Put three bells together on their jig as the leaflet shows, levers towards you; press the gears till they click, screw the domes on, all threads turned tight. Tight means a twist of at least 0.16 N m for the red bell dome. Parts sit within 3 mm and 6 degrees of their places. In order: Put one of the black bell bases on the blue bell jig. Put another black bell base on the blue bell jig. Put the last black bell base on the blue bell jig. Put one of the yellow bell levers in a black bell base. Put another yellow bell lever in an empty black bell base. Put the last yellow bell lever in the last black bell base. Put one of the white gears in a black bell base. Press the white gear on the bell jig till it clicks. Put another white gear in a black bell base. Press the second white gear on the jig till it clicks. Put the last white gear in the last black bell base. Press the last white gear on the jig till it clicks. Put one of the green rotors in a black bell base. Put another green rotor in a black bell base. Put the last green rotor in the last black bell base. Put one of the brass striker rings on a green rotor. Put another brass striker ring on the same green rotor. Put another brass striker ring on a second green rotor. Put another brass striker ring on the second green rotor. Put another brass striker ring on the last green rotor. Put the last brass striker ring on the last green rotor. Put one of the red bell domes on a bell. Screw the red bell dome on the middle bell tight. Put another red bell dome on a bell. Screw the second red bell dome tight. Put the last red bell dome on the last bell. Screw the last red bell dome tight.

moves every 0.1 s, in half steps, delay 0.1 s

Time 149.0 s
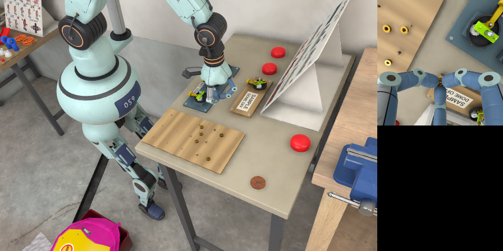C546 R499671447501600500551500586007t500489631i510506632m490506632e445541466

R515486625502502501500
R514490622
R515492621
R515496616502502501500
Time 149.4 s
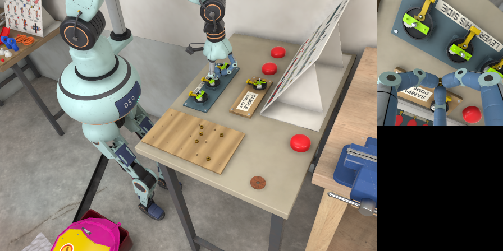C546 R503668475500600500551500586007t500489631i510506632m490506632e445539478

R513504602
R509512582
R506518552
R503520526
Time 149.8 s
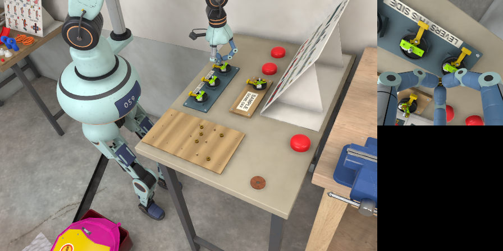C546 R504671493500600500552500585007t500489631i510506632m490506632e448541485

R503512508
hold
Ri486491488
hold
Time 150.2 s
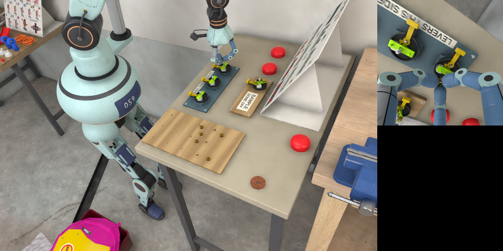C546 R505671494500600501552499585007t500489631i510506632m490506632e449541485

R500502500
R500504500
R500508500
R500510500
